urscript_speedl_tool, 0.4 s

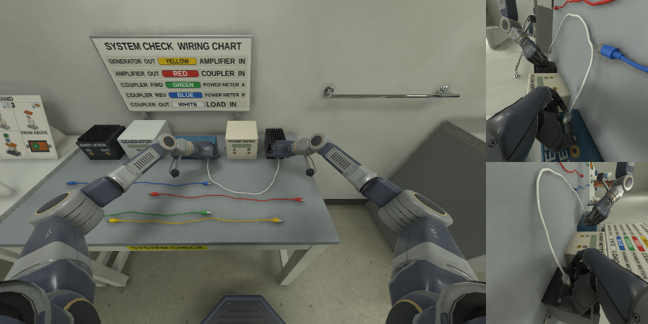R 161 522 587, -3 73 68, -100 0 -5, 14, tips 17 26 107, 18 67 108, 6 43 73, -10 40 64, -21 39 58. L -161 523 583, 4 73 69, -100 0 7, 14, tips 18 -27 106, 17 -68 108, 6 -43 73, -10 -40 64, -21 -39 57. Base. Head 0 44. Camera 564, 0 70 72, 100 0 0

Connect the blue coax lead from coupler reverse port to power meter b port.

speedl(in_tool([-0.029, 0.002, -0.087, 0.02, -0.02, 0.01]), a=5) # right
rq_move(217) # right
set_thumb([0.000, 0.000, 0.000]) # right
set_index([0.000, 0.000, 0.000]) # right
set_middle([0.000, -0.001, 0.002]) # right
set_ring([0.000, -0.003, 0.004]) # right
set_little([-0.001, 0.000, 0.003]) # right
speedl(in_tool([-0.032, -0.002, -0.087, -0.02, 0.00, -0.02]), a=5) # left
rq_move(219) # left
set_thumb([0.000, 0.000, 0.000]) # left
set_index([0.000, 0.000, 0.000]) # left
set_middle([0.000, 0.000, 0.000]) # left
set_ring([0.000, 0.000, 0.005]) # left
set_little([0.001, 0.001, 0.003]) # left
set_base([0.000, 0.000, 0.000])
set_head([0.00, 0.00])
